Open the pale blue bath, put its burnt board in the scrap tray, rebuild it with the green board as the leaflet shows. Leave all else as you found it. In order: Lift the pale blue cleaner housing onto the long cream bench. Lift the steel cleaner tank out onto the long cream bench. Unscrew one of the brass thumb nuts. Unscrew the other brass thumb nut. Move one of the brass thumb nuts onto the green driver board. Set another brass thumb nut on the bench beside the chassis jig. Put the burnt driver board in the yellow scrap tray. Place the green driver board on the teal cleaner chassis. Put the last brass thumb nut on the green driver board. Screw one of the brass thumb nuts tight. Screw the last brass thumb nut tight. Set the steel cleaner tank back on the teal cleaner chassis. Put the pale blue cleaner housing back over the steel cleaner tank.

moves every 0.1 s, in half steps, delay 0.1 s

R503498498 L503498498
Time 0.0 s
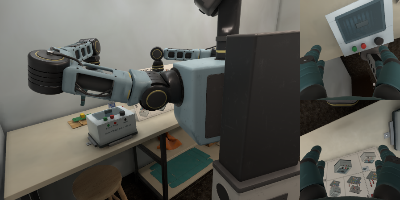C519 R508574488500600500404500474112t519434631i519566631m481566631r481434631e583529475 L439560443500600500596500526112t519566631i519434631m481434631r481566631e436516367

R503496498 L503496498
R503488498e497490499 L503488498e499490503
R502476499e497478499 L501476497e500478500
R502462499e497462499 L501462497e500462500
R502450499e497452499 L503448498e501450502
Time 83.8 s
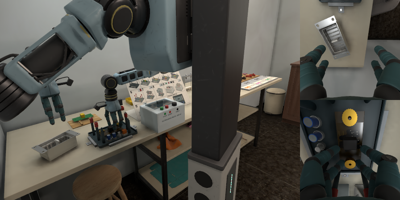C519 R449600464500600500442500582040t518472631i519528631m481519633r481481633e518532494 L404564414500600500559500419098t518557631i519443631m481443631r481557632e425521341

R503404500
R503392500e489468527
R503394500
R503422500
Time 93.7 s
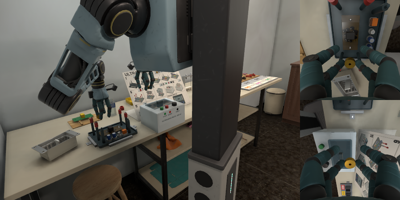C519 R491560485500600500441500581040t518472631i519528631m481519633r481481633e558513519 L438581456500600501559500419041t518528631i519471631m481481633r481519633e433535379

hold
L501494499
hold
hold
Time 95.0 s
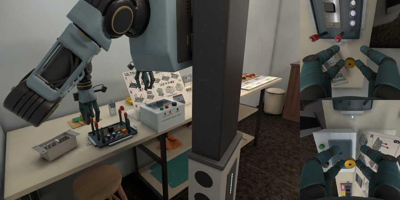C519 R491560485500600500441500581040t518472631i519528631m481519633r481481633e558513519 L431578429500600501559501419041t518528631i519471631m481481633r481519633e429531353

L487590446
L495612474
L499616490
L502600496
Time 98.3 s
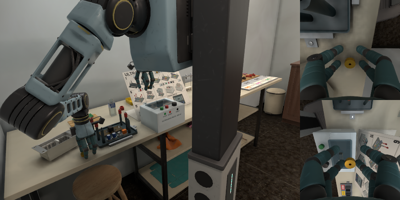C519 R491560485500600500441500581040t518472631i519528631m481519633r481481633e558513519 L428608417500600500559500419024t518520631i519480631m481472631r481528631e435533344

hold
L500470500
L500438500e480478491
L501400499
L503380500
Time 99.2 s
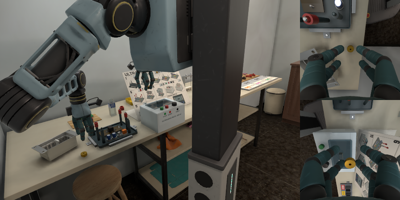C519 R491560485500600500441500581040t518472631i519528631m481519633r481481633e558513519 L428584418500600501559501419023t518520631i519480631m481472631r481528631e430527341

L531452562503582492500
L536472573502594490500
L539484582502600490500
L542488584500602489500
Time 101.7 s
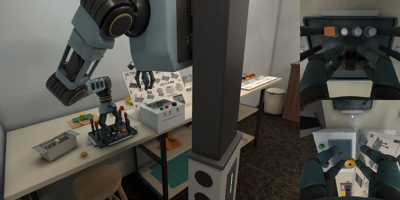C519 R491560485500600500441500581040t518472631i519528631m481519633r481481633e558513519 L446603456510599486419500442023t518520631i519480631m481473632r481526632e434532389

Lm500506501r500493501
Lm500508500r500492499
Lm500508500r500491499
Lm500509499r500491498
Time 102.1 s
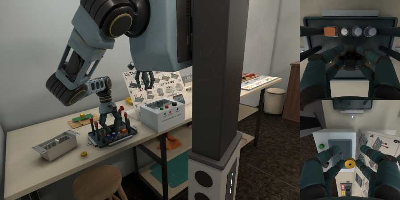C519 R491560485500600500441500581040t518472631i519528631m481519633r481481633e558513519 L446603456510599486419500442023t518520631i519480631m481480633r481519633e434532389

Lm500509498r500491498
Lm500510498r500491498
Lr500491498
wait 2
L500490497
L500480497
L500464497
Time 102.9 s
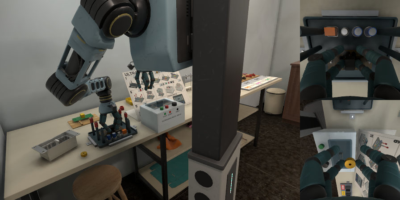C519 R491560485500600500441500581040t518472631i519528631m481519633r481481633e558513519 L446602456510599486419500442023t518520631i519480631m481483634r481517633e434531389

L500450497
L500426497
L501404499
L503384497
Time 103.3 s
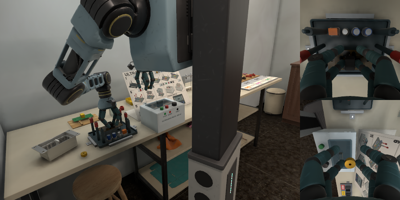C519 R491560485500600500441500581040t518472631i519528631m481519633r481481633e558513519 L446595456509599486419500442023t518520631i519480631m481483634r481517633e432530388

L500372497
L500364497500500500500e462448509
L500362497e453428514
L500360497e446404518
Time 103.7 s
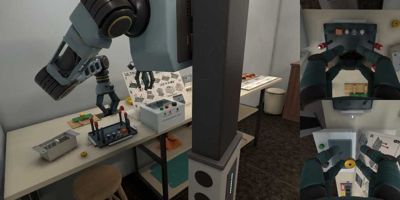C519 R491560485500600500441500581040t518472631i519528631m481519633r481481633e558513519 L446576456509599487419500442023t518520631i519480631m481483634r481517633e427525388

L502362496e447390520
L502360496e451380519
L502362496e460374516
L502368496e471378516
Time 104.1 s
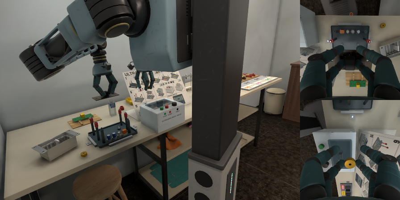C519 R491560485500600500441500581040t518472631i519528631m481519633r481481633e558513519 L446551456509599487419500442023t518520631i519480631m481483634r481517633e417504391

L502380496e481388512
L500414497e490422507
Le496454504
hold
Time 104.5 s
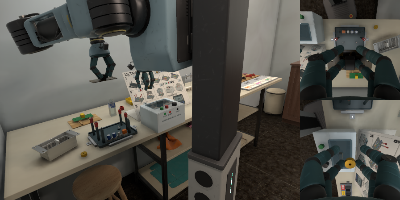C519 R491560485500600500441500581040t518472631i519528631m481519633r481481633e558513519 L446534456509599487419500442023t518520631i519480631m481483634r481517633e415491392

hold
hold
hold
L503498497 B500499498
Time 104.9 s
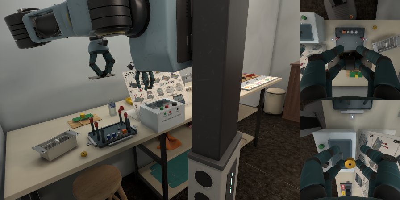C519 R491560485500600500441500581040t518472631i519528631m481519633r481481633e558514519 L446532456509599487419500441023t518520631i519480631m481483634r481517633e415489392

B502495491
B505490482
B507485472
B509480463
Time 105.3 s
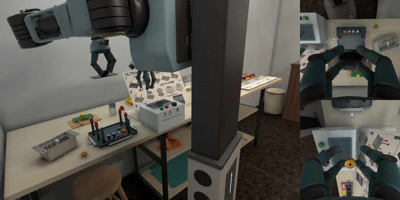C519 R493559487500600500443500582040t518472631i519528631m481519633r481481633e562514521 L448532459509599487417500444023t518520631i519480631m481483634r481517633e415489397

B511475454
B513470446
B514466439
B515463433
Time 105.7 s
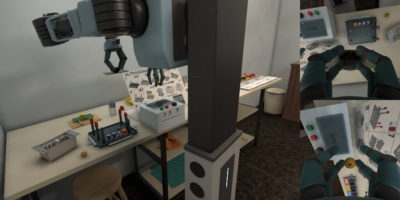C519 R508560502500600500455500589040t518472631i519528631m481519633r481481633e580514526 L459532481508599486411500455023t518520631i519480631m481483634r481517633e419489423

B516460428
B517458424
B517456421
B518454418
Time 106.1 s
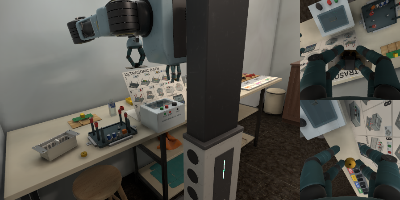C519 R536560521500600500474500597040t518472631i519528631m481519633r481481633e611514529 L484532511504599484403500475023t518520631i519480631m481483634r481517633e432489463

B518454417
B518454418
B517455420
B517457423
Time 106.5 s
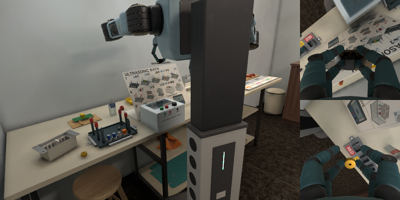C519 R577560537500600500502500600040t518472631i519528631m481519633r481481633e656513522 L524532541500599484400500502023t518520631i519480631m481483634r481517633e465489513

B516460426
B516462431
B514465437
B513469444
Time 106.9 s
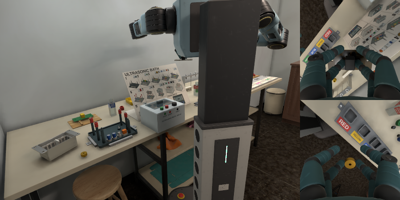C519 R608560540500600500521500598040t518472631i519528631m481519633r481481633e678514513 L557532554496599484402500521023t518520631i519480631m481483634r481517633e488489535

B511474451
B510478460
B508483469
B505488478
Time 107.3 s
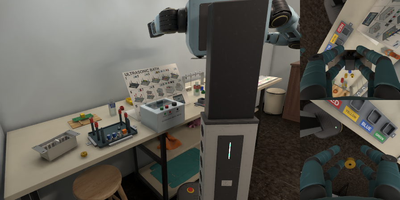C519 R632560539500600500535500594040t518472631i519528631m481519633r481481633e697514502 L583532561494599485406500535023t518520631i519480631m481483634r481517633e512489552

B503494488
hold
hold
hold
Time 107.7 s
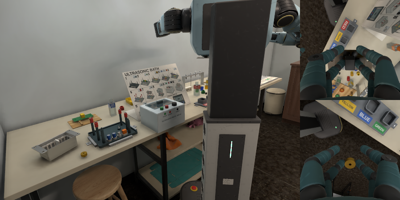C519 R638560538500600500539500592040t518472631i519528631m481519633r481481633e702514498 L591532562493599485408500539023t518520631i519480631m481483634r481517633e519489556

hold
hold
L467498501500492500500e466482495
L429498503500484500500e431480486
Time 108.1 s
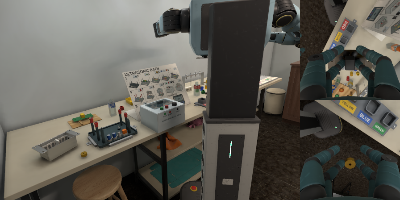C519 R638560538500600500539500592040t518472631i519528631m481519633r481481633e702514498 L590532562494599485408500539023t518520631i519480631m481483634r481517633e519489556

L391496508500476500500e396484474
L369496509500472500500e381494461
L361496510500470500500e381496451
L361496510500468500500
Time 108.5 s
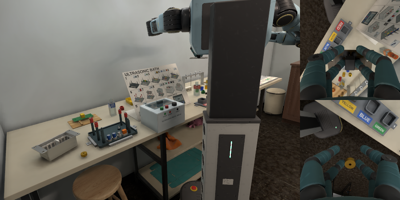C519 R638560538500600500539500592040t518472631i519528631m481519633r481481633e702513498 L574532563496599485404500527023t518520631i519480631m481483634r481517633e500486550

L361494510498468500500
L359496511498468502500
L359494511498468502500
L359496509500468502500
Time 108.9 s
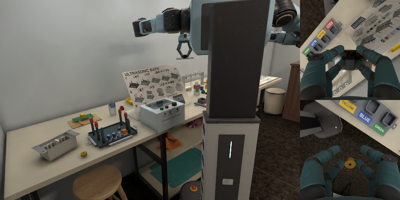C519 R638560538500600500539500592040t518472631i519528631m481519633r481481633e702513498 L554531565499599484401501512023t518520631i519480631m481483634r481517633e486486542

L359496509500468502500
L359496509500468502500
L359496511498468502500
L359496511498468502500
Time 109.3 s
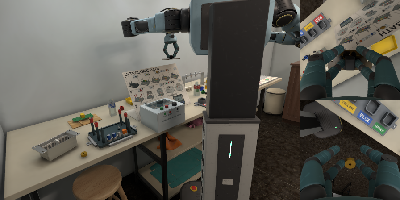C519 R638560538500600500539500592040t518472631i519528631m481519633r481481633e702513498 L532531567502599484400501494023t518520631i519480631m481483634r481517633e473486527

L359494511498468502500
L359494511500468502500
L359494511500468502500
L359496509500468502500
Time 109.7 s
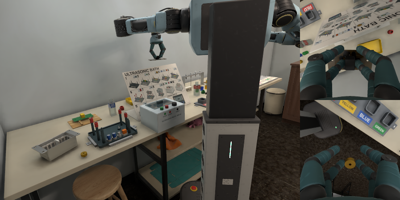C519 R638560538500600500539500592040t518472631i519528631m481519633r481481633e702513498 L509530569504599483403500476023t518520631i519480631m481483634r481517633e466485515

L359496509500468502500
L363502510500468502500
L377528509500472502500
L397558506500476502500
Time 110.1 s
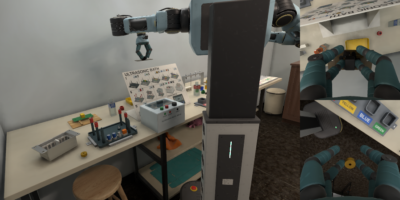C519 R637560538500600500539500592040t518472631i519528631m481519633r481481633e702513498 L487530571507598484409500459023t518520631i519480631m481483634r481517633e463484506

L431594505
L464616502
L485630499
L498636498
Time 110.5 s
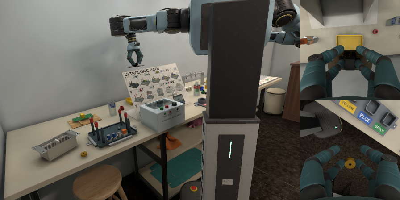C519 R637560538500600500539500592040t518472631i519528631m481519633r481481633e702513498 L473543573509598485413500450023t518520631i519480631m481483634r481517633e462485505

L502638498
L503640497
L502640498
L503638497
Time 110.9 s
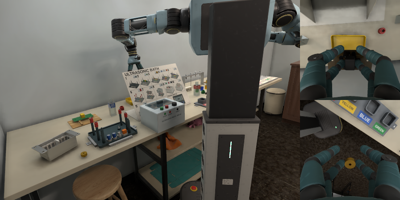C519 R637560538500600500539500592040t518472631i519528631m481519633r481481633e702513498 L473565573508598485413500450023t518520631i519480631m481483634r481517633e463488508

L503626497e520536543
L503608497
L504570499
L502536498
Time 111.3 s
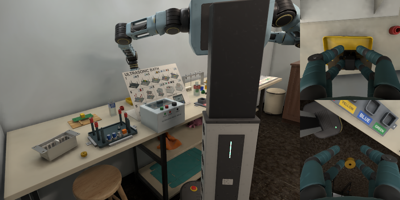C519 R637560538500600500539500592040t518472631i519528631m481519633r481481633e702513498 L473586573509598485413500450023t518520631i519480631m481483634r481517633e466494514

hold
hold
hold
hold
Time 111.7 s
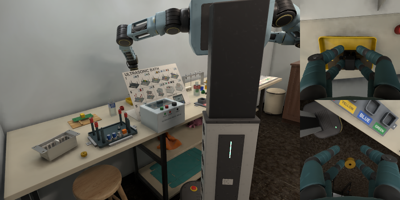C519 R637560538500600500539500592040t518472631i519528631m481519633r481481633e702513498 L473590573508599485413500450023t518520631i519480631m481483634r481517633e467495516

hold
hold
L504496499
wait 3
L505524503
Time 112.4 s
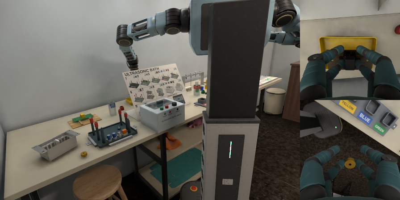C519 R637560538500600500539500592040t518472631i519528631m481519633r481481633e702513498 L473590573508599485413500450023t518520631i519480631m481483634r481517633e467495516

L510550506500498500500
L509568504
L507570503
L504556499
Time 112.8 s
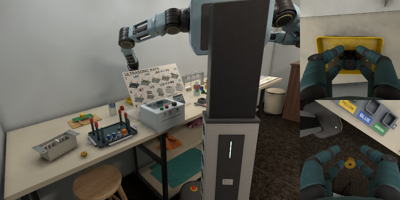C519 R637560538500600500539500592040t518472631i519528631m481519633r481481633e702513498 L474598574509598485414500449023t518520631i519480631m481483634r481517633e469499519

L502542498
L501524496
hold
L502502498
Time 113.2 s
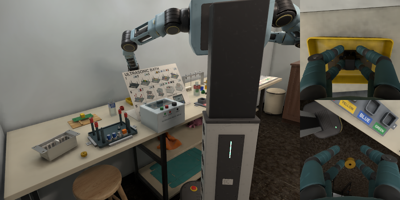C519 R637560538500600500539500592040t518472631i519528631m481519633r481481633e702513498 L474605574508599485414500449023t518520631i519480631m481483634r481517633e472503522

hold
hold
Lm500492500r500508500
Lm500493500r500507500
hold
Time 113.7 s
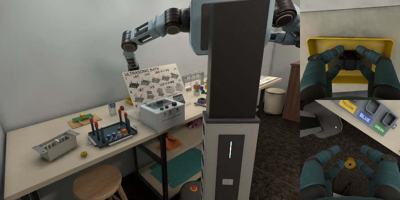C519 R638560538500600500539500592040t518472631i519528631m481519633r481481633e702513498 L474605574508599485414500449023t518520631i519480631m481481634r481519633e472503522

Lm500494499r500506499
Lm500495498r500505498
Lm500495498r500505498
hold
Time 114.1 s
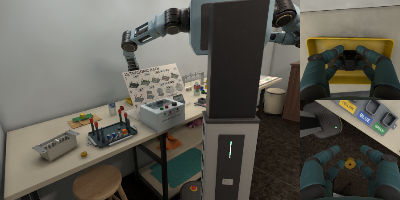C519 R637560538500600500539500592040t518472631i519528631m481519633r481481633e702513498 L474605574508599485414500449023t518520631i519480631m481474633r481526632e472503522

hold
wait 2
L502470498
L502438498
L502400498
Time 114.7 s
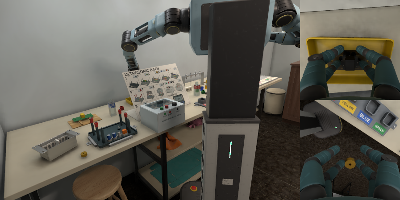C519 R637560538500600500539500592040t518472631i519528631m481519633r481481633e702513498 L474604574508599485414500449023t518520631i519480631m481471632r481529631e472503522

L500378498500498500500
L501364496500490500500
L503360493500480500500
L504358491500464500500
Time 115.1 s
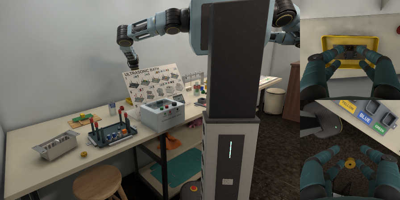C519 R637560538500600500539500592040t518472631i519528631m481519633r481481633e702513498 L474584574508599486415500447023t518520631i519480631m481471632r481529631e465493513

L506358489498450498500
L506356489498440498500
L508356488498436498500
L508358488500434498500
